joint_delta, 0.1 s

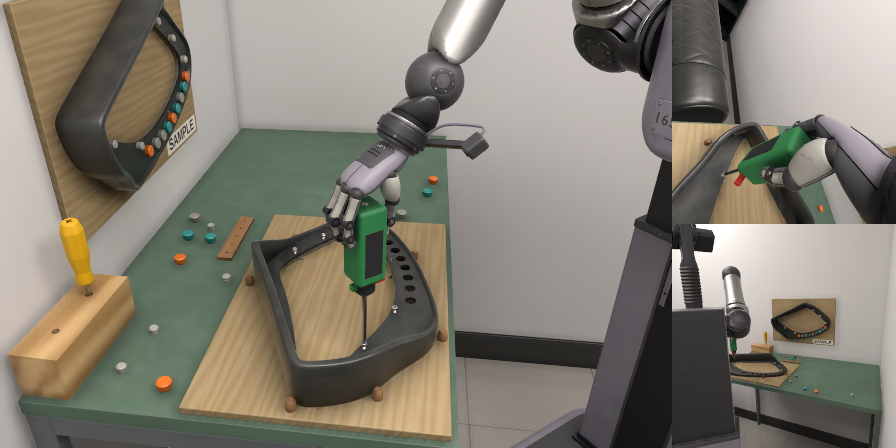R joints 145 -2 3 110 31 5 -28, 547 -121 212, 4 0 -100, 100 0 4, 37, tips 13 16 104, 17 65 105, 3 65 105, -10 66 102. Torso joints 806. Base. Camera 904 401 583, -45 -75 -49, -85 52 -1

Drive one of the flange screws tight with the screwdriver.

R487505503499496511499485t501524493i500485497m501493499r501498499 B500500500
